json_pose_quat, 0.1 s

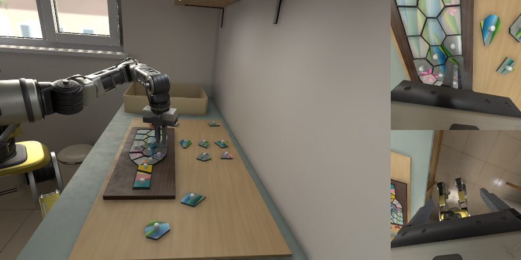R 320 -118 331, 0 0 -100, 0 -100 0, 110. L 194 482 67, -8 9 -99, 75 66 0, 11. Base. Camera 848 118 431, -72 57 -39, 60 80 7
{"right": {"position": [0.320, -0.118, 0.331], "rotation": [0.000, -1.000, 0.000, 0.000], "gripper": 0.110}, "left": {"position": [0.194, 0.482, 0.067], "rotation": [0.056, -0.412, -0.909, -0.025], "gripper": 0.011}, "base": [0.000, 0.000, 0.000]}

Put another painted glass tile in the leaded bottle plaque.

{"left": {"position": [0.195, 0.482, 0.060], "rotation": [0.056, -0.413, -0.909, -0.025], "gripper": 0.000}}
